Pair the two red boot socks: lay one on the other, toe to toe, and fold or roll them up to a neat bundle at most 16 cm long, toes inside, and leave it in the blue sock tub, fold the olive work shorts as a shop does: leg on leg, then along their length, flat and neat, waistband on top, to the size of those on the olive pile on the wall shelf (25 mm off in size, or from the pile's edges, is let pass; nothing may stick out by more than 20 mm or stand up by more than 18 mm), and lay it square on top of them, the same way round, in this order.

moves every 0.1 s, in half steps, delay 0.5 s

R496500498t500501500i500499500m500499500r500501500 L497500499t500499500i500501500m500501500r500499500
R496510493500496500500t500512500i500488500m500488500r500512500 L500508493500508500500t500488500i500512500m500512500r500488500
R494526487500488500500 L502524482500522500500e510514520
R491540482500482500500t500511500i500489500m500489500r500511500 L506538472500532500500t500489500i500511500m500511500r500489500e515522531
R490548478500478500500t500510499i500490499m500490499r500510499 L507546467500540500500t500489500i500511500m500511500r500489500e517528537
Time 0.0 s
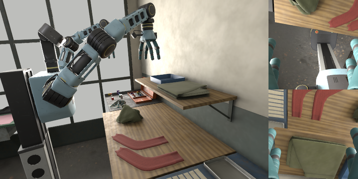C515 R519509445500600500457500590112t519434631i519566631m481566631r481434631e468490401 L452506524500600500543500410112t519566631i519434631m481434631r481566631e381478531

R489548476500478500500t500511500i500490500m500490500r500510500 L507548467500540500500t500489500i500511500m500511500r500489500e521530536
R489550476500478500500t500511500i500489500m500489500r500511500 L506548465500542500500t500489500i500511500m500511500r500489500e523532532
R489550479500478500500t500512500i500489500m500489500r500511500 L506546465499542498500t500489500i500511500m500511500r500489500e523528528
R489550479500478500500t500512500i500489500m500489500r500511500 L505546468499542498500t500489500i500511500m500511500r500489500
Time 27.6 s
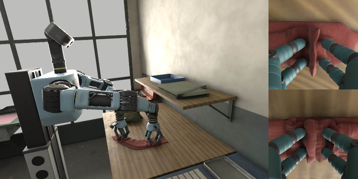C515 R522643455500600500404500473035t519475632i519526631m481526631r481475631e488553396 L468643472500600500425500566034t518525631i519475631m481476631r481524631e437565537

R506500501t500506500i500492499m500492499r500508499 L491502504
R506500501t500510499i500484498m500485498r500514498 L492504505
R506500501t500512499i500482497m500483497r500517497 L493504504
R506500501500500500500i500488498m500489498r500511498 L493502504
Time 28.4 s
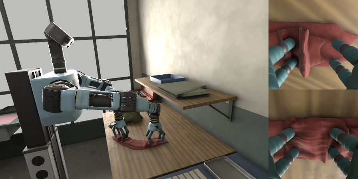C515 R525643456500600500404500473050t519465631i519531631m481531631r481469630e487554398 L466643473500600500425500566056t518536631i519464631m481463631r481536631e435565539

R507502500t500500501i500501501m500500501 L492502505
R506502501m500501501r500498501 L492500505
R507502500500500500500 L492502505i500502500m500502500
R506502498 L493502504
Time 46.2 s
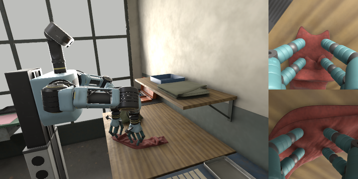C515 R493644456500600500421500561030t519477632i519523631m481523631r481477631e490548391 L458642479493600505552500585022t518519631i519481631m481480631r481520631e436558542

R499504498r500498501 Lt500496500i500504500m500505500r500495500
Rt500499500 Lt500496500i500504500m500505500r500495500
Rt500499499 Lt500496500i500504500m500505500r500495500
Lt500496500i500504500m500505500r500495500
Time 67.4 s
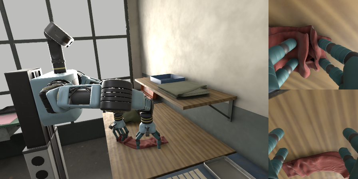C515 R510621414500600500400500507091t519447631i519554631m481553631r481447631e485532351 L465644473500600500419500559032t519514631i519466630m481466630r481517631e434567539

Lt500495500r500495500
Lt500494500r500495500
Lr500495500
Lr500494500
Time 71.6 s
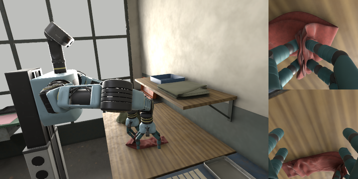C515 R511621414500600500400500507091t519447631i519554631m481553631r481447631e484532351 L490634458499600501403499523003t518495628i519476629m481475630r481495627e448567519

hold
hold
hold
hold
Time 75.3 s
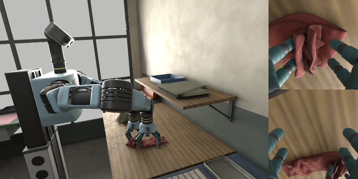C515 R511621414500600500400500507091t519447631i519554631m481553631r481447631e484532351 L492639457499600501402499522050t519533631i519467631m481466631r481533631e448568517

R512500526500490500500t500507499i500488499m500489499r500511499 L479470509500528500500
R513502527500490500500t500516498i500476496m500476496r500523496 L478476510500534500500
R515502526500490500500t500499500i500501500m500501500r500499500 L475480509500538500500
R515502526500490500500r500494501 L476482511498538501500
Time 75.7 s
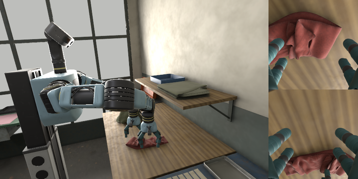C515 R513622418500600500400500503067t519458631i519542631m481542631r481457631e486532354 L492630457499600501402499522095t519556631i519445631m481445631r481555632e449565519

R514500525500490500500r500488501 L475482509498538501500
R512502526501490497500 L476482511500538500500
R512502526501490497500 L475480509500538500500
R512502526501490497500 L475480509500540500500e496480519
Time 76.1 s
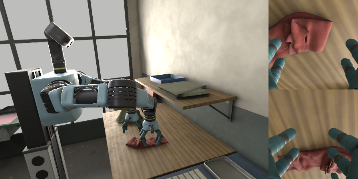C515 R515622422499600500400499497041t519470630i519527630m481527630r481472630e488533359 L489625458500600501407499537100t519558631i519442631m481442631r481557631e449562522

R515502526500490500500 L475482509500538500500
R513502527500490500500 L475482509500538500500
R513502527500490500500 L475482509500538500500
R512500526500490500500 L475480509500538500500
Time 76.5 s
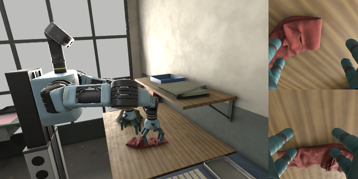C515 R518622427499600500400499491059t519462631i519537631m481537631r481462631e489534363 L485622460500600500418500557100t519558631i519442631m481442631r481557631e447561525

R514500525502490499500 L476480511500538500500
R514500525502490499500 L476480511500538500500
R514502525500490500500 L475482509500540500500
R514502525499490498500 L475482509501540502500
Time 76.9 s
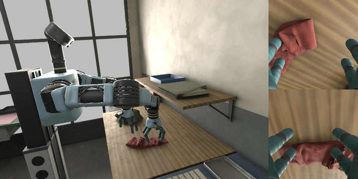C515 R520623431499600500401499486060t519462631i519538631m481538631r481462631e490536368 L481619461500600500432500573100t519558631i519442631m481442631r481557631e447558528

R513502527499490498500 L475482509501538502500
R512502526501490497500 L477482508500536500500
R508500519 L483486506500526500500
hold
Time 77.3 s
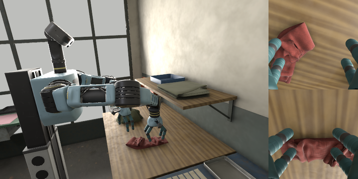C515 R523623435499600500402499480060t519462631i519538631m481538631r481462631e491537372 L478616463500600500450500586100t519558631i519442631m481442631r481557631e445556531

R501498502500500500500
R499500498
hold
hold
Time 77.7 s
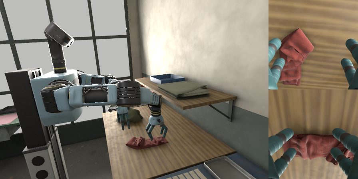C515 R525624439500600499403500474060t519462631i519538631m481538631r481462631e491538377 L474613464500600500469500595100t519558631i519442631m481442631r481557631e444554534

R496498498 L496500498
R494498494 L495500496 B502501500
R490498492 L490500492 B505502500
R486500490 L486500490 B507504500
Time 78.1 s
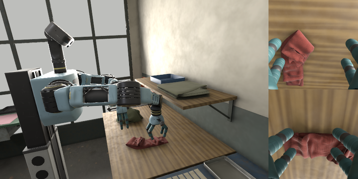C515 R526624440500600500404500474060t519462631i519538631m481538631r481462631e491539379 L473613464500600500473500596100t519558631i519442631m481442631r481557631e444554535

R484500486 L481500486 B509505500
R477500484 L477498484 B511505499
R473498480 L473498480 B512506499
R472498475 L470500476 B513507499
R469498475 L469500475 B514507500
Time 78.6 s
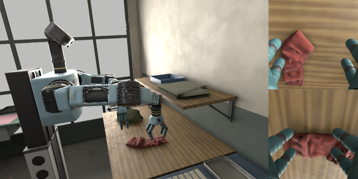C515 R526624440500600500404500474060t519462631i519538631m481538631r481462631e492539378 L473613464500600500473500596100t519558631i519442631m481442631r481557631e445554535

R468498476 L468500476 B515507500
R469500475 L469498475498500501500 B515507500
R469500475500498500500 L469498475 B514507499
R470498476 L470498476 B513506499
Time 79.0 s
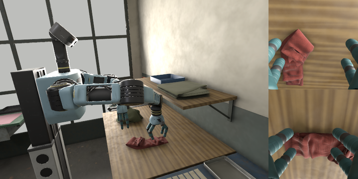C515 R526624440500600500403500474060t519462631i519538631m481538631r481462631e495538378 L474613465500600500473500596100t519558631i519442631m481442631r481557631e449554537

R471498478 L470500476e509502485 B511506500
R475498480 L475500480e508498487 B510505500
R480498484 L480500484 B508504500
R485498488 L485498488 B506503500
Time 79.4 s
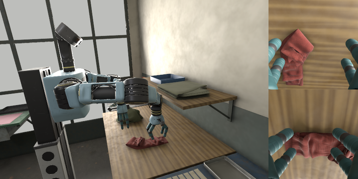C515 R526624441500600500403500474060t519462631i519538631m481538631r481462631e499536377 L474613465500600500473500596100t519558631i519442631m481442631r481557631e455556539

R490500492 L490498492 B504502500
R492498495 L492498495
hold
hold
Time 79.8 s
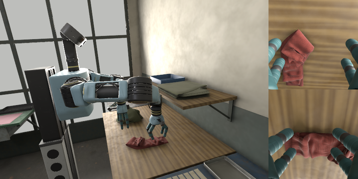C515 R526624440500600500404500473060t519462631i519538631m481538631r481462631e502535376 L474613465500600500473500596100t519558631i519442631m481442631r481557631e461556540

hold
L498500501
hold
hold
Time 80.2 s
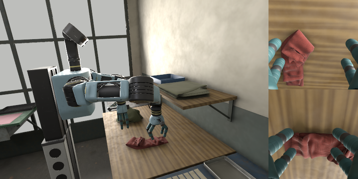C515 R526624440500600500404500473060t519462631i519538631m481538631r481462631e503535375 L474613465500600500473500596100t519558631i519442631m481442631r481557631e463556540

R501504509501500494500t500503500i500498500m500498500r500502500 L490490518t500502500i500497500m500497500r500503500
R505510516503500491500t500512500i500488500m500488500r500512500 L482480535t500508500i500492500m500492500r500509500
R508516523503500486500 L476472551i500492500
R509516528505500485500t500511500i500489500m500488500r500512500 L475468557
R509516528504500483500t500505499i500491499m500491499r500509499 L473468558
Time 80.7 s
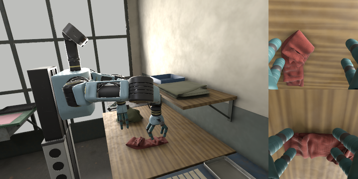C515 R526624440500600500404500473060t519462631i519538631m481538631r481462631e503535375 L473613464500600499474500596100t519558631i519442631m481442631r481557631e463556540

R510516527505500485500t500503500i500497500m500496500r500504500 L475470557
R509516525505500485500t500507498i500489497m500489497r500511497 L475470557
R509516525505500485500t500499500i500500501m500499500r500500501 L475470557
R509516525505500485500t500499501m500501501 L475470557
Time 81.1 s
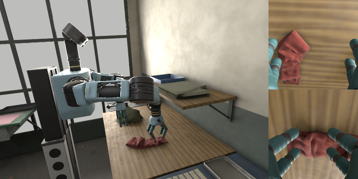C515 R527626442505600501404505473041t519472631i519529631m481529631r481471631e504535376 L471610470500600499474501596112t519566631i519435631m481435631r481565631e460555544

R510516527504500488500t500497501i500504501m500505501 L474470555
R514516525503500491500 L475470554
R515514523r500499500 L480474546
L487482532
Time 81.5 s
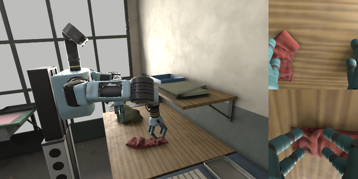C515 R529629447513599503405514474027t519478630i519521630m481521630r481479630e504537380 L467605479500600499474501596112t519566631i519434631m481434631r481566631e454552553

R505504508
hold
hold
hold
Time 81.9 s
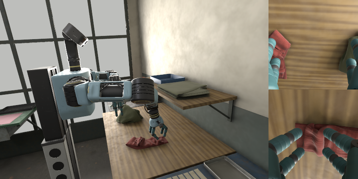C515 R531631451519598505406520474032t519476631i519523631m481524631r481477631e505538384 L463600488500600499474501596112t519566631i519434631m481434631r481566631e445548562

hold
hold
L498500497
hold
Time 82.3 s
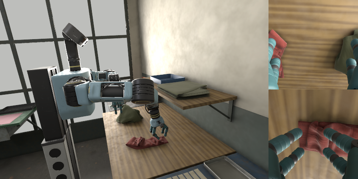C515 R533632453520598506406521474032t519476631i519524631m481524631r481476631e505540386 L462598492500600499474501596112t519566631i519434631m481434631r481566631e441547565

hold
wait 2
R503502505 L499494520498500508500
R507506510499500498500 L499486543498500518500
R511510517 L501480561495500525500
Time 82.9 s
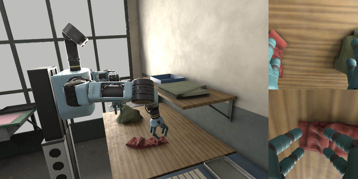C515 R533632453520598506406521474032t519476631i519524631m481524631r481476631e505540386 L462598491500600499474500596112t519566631i519434631m481434631r481566631e441547565

R512510518501500497500 L500478567493500526500
R512510518 L499478568495500525500
R514510517 L496478567495500522500
R513510516 L492476565496500517500
R511510514 L489476564499500513500
